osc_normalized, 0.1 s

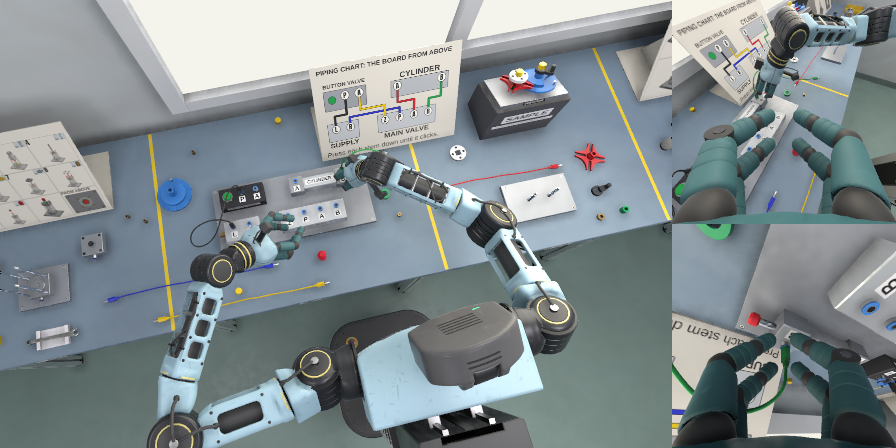R 589 51 86, 38 22 -90, -50 87 0, 14, tips 19 -16 131, 19 14 131, -19 15 131, -19 -15 131. L 402 235 289, 38 -74 -56, -89 -45 0, 18, tips 19 17 131, 19 -17 131, -19 -17 131, -19 17 131. Base. Camera 111 201 1302, 27 -6 -96, -22 -98 0

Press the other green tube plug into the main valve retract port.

[-0.097, -0.056, 0.093, 0.000, 0.000, 0.000, 0.68, 0.000, 0.000, 0.000, 0.000, 0.000, 0.000, 0.000, -0.006, -0.004, 0.000, 0.000, 0.000, 0.000, 0.000, 0.000, 0.000, 0.000, 0.000, 0.68, 0.000, 0.000, 0.000, 0.000, 0.000, 0.000, 0.000, 0.000, 0.000, 0.000, 0.000, 0.000, 0.000, 0.000, 0.000]
